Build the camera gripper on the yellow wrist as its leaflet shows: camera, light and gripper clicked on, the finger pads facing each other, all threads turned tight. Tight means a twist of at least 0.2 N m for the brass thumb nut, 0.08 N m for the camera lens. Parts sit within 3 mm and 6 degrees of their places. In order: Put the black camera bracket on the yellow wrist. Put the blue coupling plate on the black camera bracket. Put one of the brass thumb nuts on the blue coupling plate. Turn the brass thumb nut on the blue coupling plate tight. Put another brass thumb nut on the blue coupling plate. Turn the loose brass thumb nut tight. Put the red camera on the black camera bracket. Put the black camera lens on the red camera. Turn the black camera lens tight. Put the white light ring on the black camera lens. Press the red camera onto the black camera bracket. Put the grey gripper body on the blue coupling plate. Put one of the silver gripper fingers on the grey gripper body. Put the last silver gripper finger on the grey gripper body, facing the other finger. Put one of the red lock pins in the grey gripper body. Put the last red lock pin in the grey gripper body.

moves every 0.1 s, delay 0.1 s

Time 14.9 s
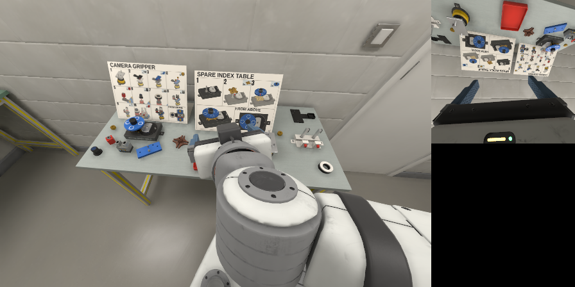C553 R501565304492552585402510484110e593527226 E529553

hold
R502497504501502501500
R504493509502506502500
R506488516503511504500
R508483521504514506500
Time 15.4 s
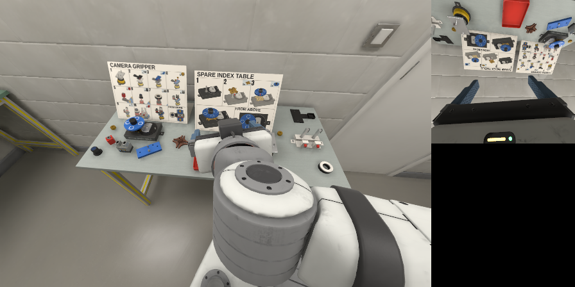C553 R502563307495551586401509490110e592526226 E529553

R511480524506516507500
R513479525507517507460
R513479526507517507460
R514479525508517507460
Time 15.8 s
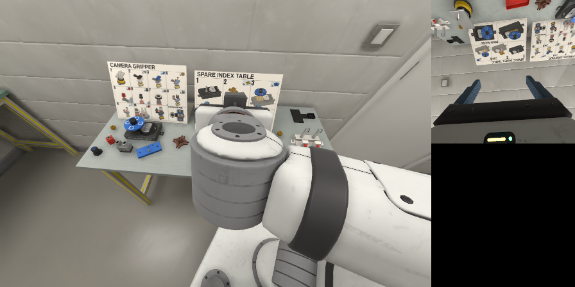C553 R506555317511544589401498513097e584523224 E529553

R516479525509516507466
R517480524509516507500
R518480524509516507500
R517480524510516507500
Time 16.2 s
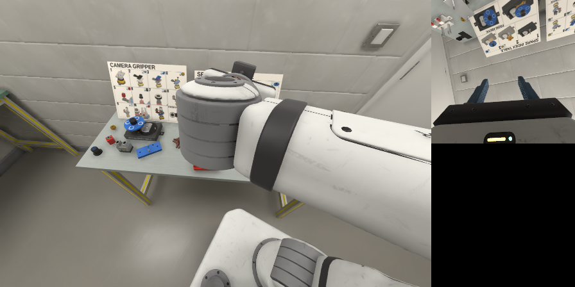C553 R513546327528536589407485535061e574519223 E529553

R517481524510516507500
R517482524510515507500
R517484525509515507500
R516485525509515508500
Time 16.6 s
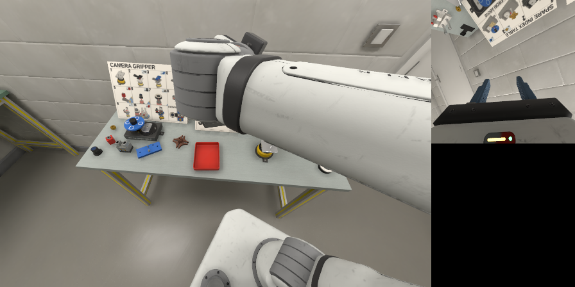C553 R520538337544527585420470551058e564517226 E529553

R515487526510515509500
R515489527510514509500
R516491528510514509500
R516492529510514510500
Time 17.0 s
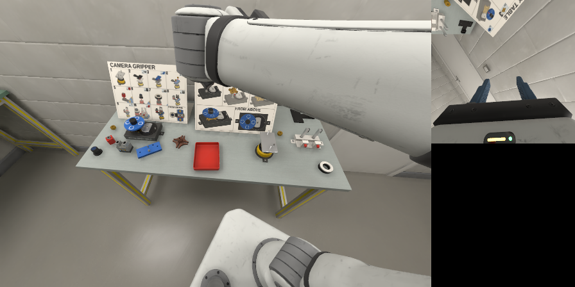C553 R525534347557524579435455561058e554514233 E529553

R516494529510514510500
R517496529510513509500
R518498530510513509500
R519500530510513510500
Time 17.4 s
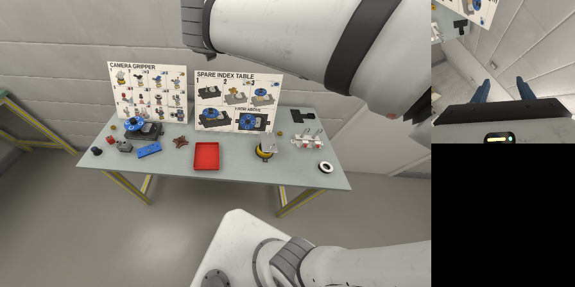C553 R533531360570522568458436564058e545514243 E529553

R520502530511513510500
R521504530511513509500
R523506531511513509500
R524508531511513509500
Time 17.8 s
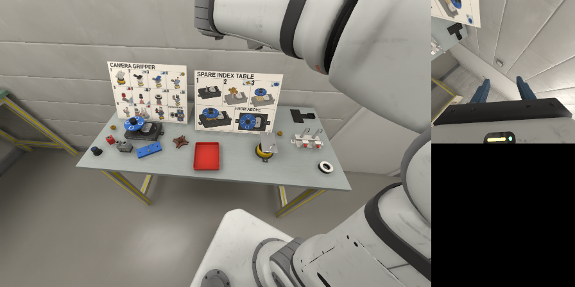C553 R541532373579523557480422559058e538515256 E529553

R525510530511513509500
R526512529512513509500
R527514529512513509500
R529516529512513509500
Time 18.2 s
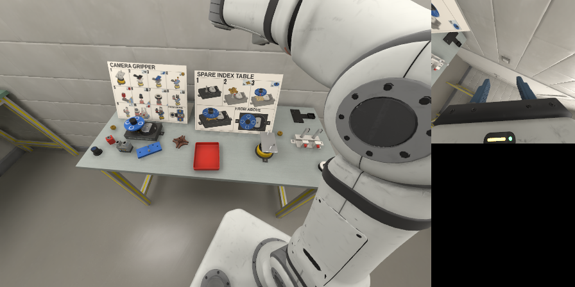C553 R552536386585526545502412547058e535519271 E529553

R531517528512512508500
R532519527512512508500
R533520525512513508500
R535522524512513507500
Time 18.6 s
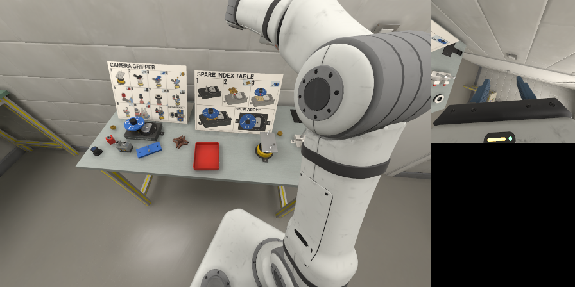C553 R564544398589531534521407530058e535525287 E529553

R537523522512513507500
R538524520513513507500
R538525519513513506500
R539527517513513506500
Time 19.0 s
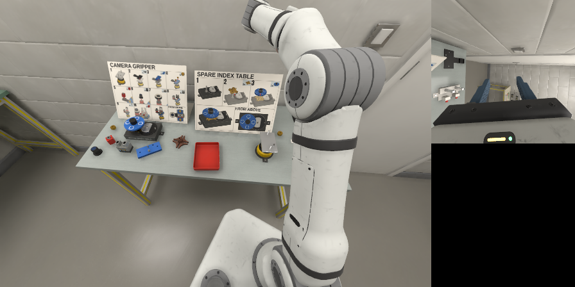C553 R577552406591534523533406510058e538533301 E529553

R540528515513513505500
R541529513513513505500
R541531511513513505500
R542531509513513504500
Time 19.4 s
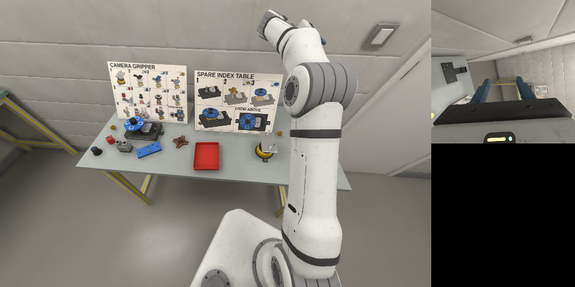C553 R596565414591539511541410483058e544543313 E529553

R541531507514513504500
R540533506514513504500
R539534503514513503500
R538534502514513503500
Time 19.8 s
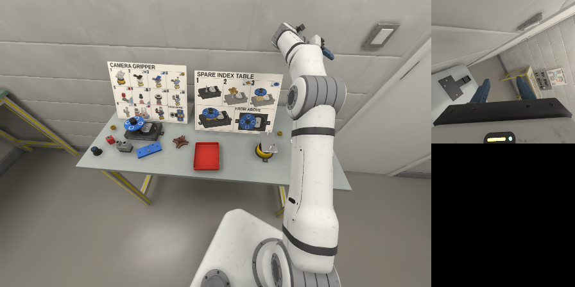C553 R611577417590543503541417461058e553555323 E529553

R536534501514513503500
R535535499514513503500
R533536498514513502500
R531536498515512502500
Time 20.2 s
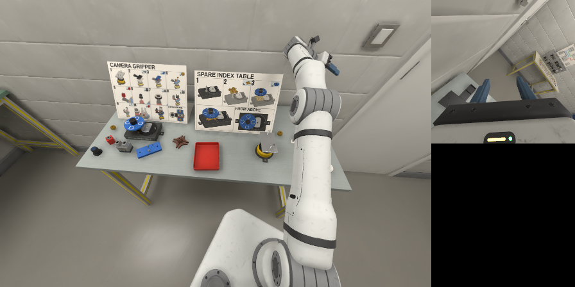C553 R628594417588548494533431435058e561566329 E529553

R527537498515512502500
R523536498516512501500
R517536499516511501500
R512536501516511501500
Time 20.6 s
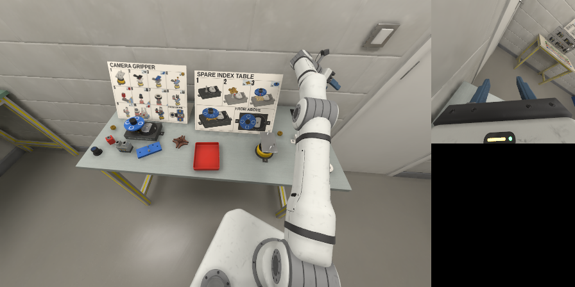C553 R639609417585552489521449417058e568577332 E529553

R505535503516510502500
R499536505517509502500
R494534505517509501500
R493534505517509502500
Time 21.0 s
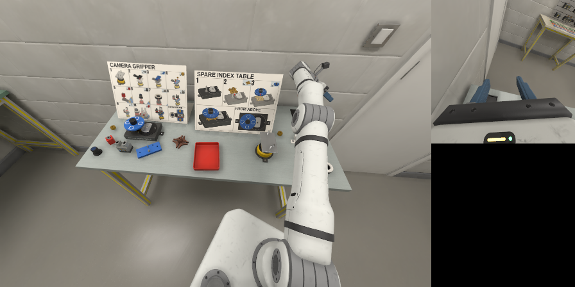C553 R641622418582556490510467406058e571583334 E529553

R492535505516509502500
R493532503516509502500
R493526503513508502500
R495520501510506502500
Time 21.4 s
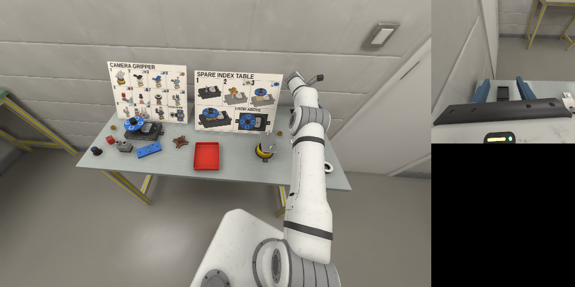C553 R637638420580560493496493400058e570587335 E529553

R497512501506504501500
R499504500
hold
hold
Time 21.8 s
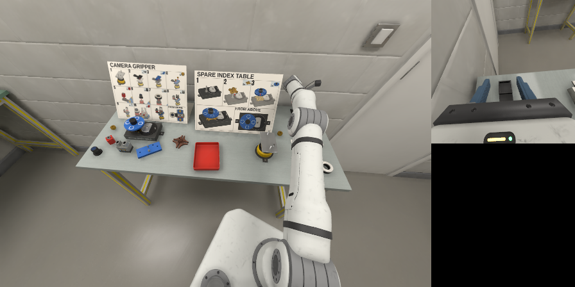C553 R636642421579561493491500400058e570589336 E529553

hold
hold
R500501500
R501507499
R501515498500499500500
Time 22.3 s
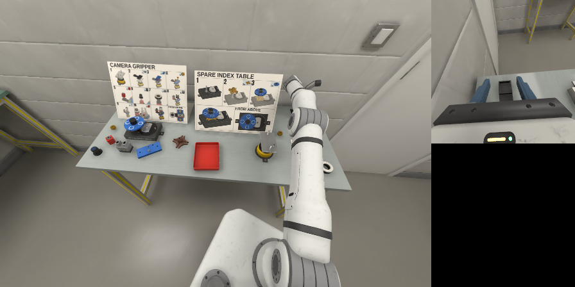C553 R636642421579562493491500400058e570589336 E529553

R502518498
R502517498
R503515498
R504513498
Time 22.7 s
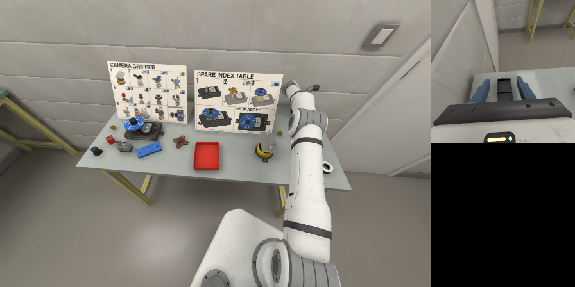C553 R637649420579561494492500400058e571590336 E529553

R505511499
R504509500
R502505500
hold
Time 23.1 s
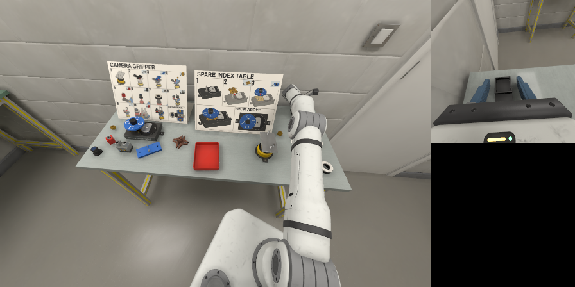C553 R639654420579561494492500400058e572593337 E529553

hold
R500500500500500500460
R500500500500500500460
R500500500500500500460
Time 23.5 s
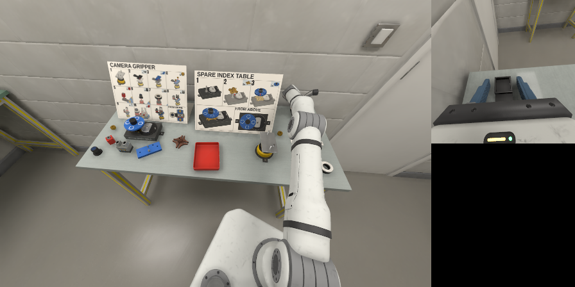C553 R639654420579561494492500400058e572594337 E529553

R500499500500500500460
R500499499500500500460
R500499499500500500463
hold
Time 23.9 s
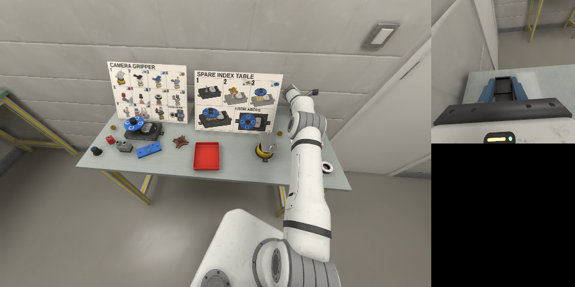C553 R639654420579561494492500400037e572594337 E529553

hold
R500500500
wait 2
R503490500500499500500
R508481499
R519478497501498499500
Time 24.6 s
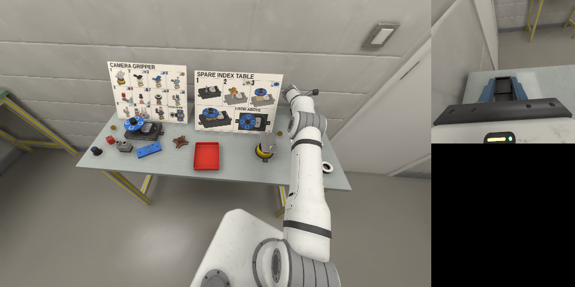C553 R640653420579561494492500400036e572593336 E529553

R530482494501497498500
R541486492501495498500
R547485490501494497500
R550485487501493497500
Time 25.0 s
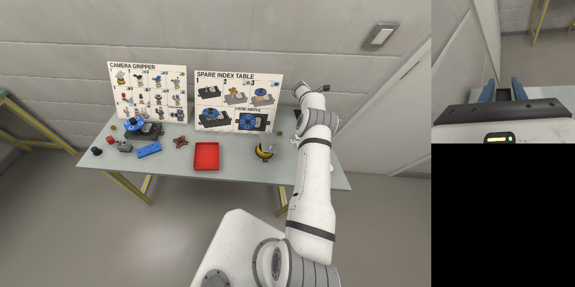C553 R651646418580560498497501400037e577587333 E529553

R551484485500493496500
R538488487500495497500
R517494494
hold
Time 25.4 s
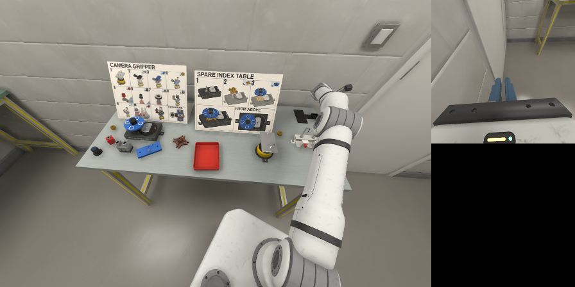C553 R670640413583556505505501400008e587582328 E529553

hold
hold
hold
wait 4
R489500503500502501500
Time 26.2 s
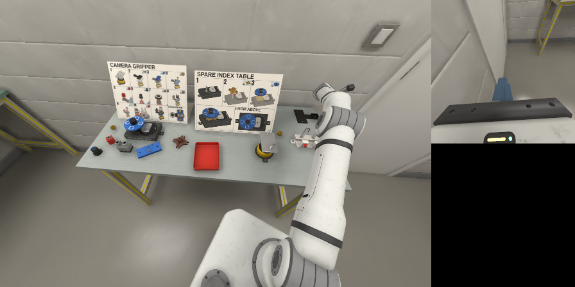C553 R671639413583556506506502400000e587582328 E529553

R475501507500503501500
R460502511500505502500
R452503511500507503540
R448503511500507503540
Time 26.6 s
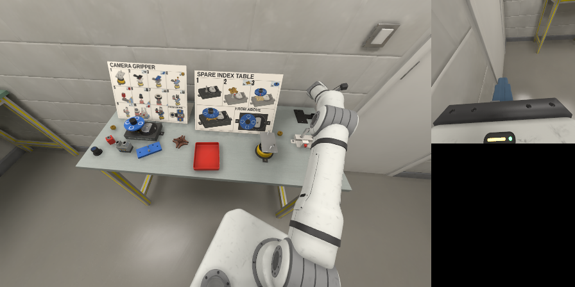C553 R662640415582557503502502400000e582582330 E529553

R450503509499506503540
R460502506499505502540
R472502503499504502540
R485501501499502501535
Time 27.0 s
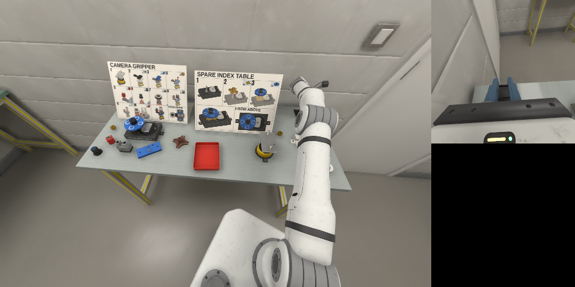C553 R642641419580560495493501400024e573585334 E529553

hold
hold
hold
hold
